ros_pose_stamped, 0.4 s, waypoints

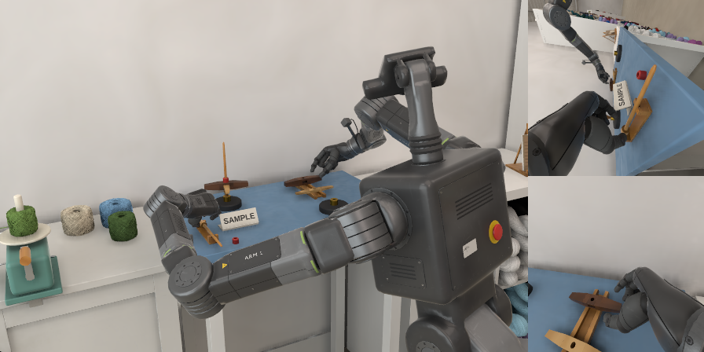R 695 -346 48, 23 66 -71, 95 -33 0, 29, tips 15 16 124, 15 77 125, 6 43 75, -10 40 66, -22 39 59. L 652 162 43, 61 -39 -69, 32 92 -24, 17, tips 15 -24 124, 15 -69 125, 6 -43 74, -10 -40 66, -21 -39 60. Base. Camera -492 957 638, 71 -63 -32, -67 -74 -4
right_pose: {position: {x: 0.6949, y: -0.3462, z: 0.0477}, orientation: {x: -0.753, y: -0.537, z: -0.309, w: 0.221}}
right_gripper: {position: 0.0289}
right_thumb: {thumb_x: 0.0150, thumb_y: 0.0164, thumb_z: 0.1244}
right_index: {index_x: 0.0154, index_y: 0.0772, index_z: 0.1253}
right_middle: {middle_x: 0.0060, middle_y: 0.0434, middle_z: 0.0748}
right_ring: {ring_x: -0.0097, ring_y: 0.0400, ring_z: 0.0664}
right_little: {little_x: -0.0217, little_y: 0.0387, little_z: 0.0593}
left_pose: {position: {x: 0.6516, y: 0.1623, z: 0.0427}, orientation: {x: 0.106, y: 0.912, z: -0.174, w: 0.356}}
left_gripper: {position: 0.0171}
left_thumb: {thumb_x: 0.0149, thumb_y: -0.0243, thumb_z: 0.1244}
left_index: {index_x: 0.0149, index_y: -0.0695, index_z: 0.1252}
left_middle: {middle_x: 0.0062, middle_y: -0.0433, middle_z: 0.0739}
left_ring: {ring_x: -0.0097, ring_y: -0.0401, ring_z: 0.0660}
left_little: {little_x: -0.0214, little_y: -0.0391, little_z: 0.0597}
base: {forward: 0.0000, left: 0.0000, turn_left: 0.000}

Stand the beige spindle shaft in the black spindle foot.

right_pose: {position: {x: 0.6947, y: -0.3461, z: 0.0470}, orientation: {x: -0.754, y: -0.537, z: -0.308, w: 0.221}}
right_gripper: {position: 0.0288}
right_thumb: {thumb_x: 0.0153, thumb_y: 0.0162, thumb_z: 0.1244}
right_middle: {middle_x: 0.0060, middle_y: 0.0434, middle_z: 0.0749}
right_ring: {ring_x: -0.0098, ring_y: 0.0402, ring_z: 0.0663}
right_little: {little_x: -0.0215, little_y: 0.0387, little_z: 0.0592}
left_pose: {position: {x: 0.6673, y: 0.1561, z: 0.0287}, orientation: {x: 0.105, y: 0.912, z: -0.175, w: 0.355}}
left_gripper: {position: 0.0119}
left_thumb: {thumb_x: 0.0150, thumb_y: -0.0294, thumb_z: 0.1242}
left_index: {index_x: 0.0150, index_y: -0.0652, index_z: 0.1250}
left_middle: {middle_x: 0.0061, middle_y: -0.0434, middle_z: 0.0735}
left_ring: {ring_x: -0.0097, ring_y: -0.0401, ring_z: 0.0653}
left_little: {little_x: -0.0211, little_y: -0.0391, little_z: 0.0591}
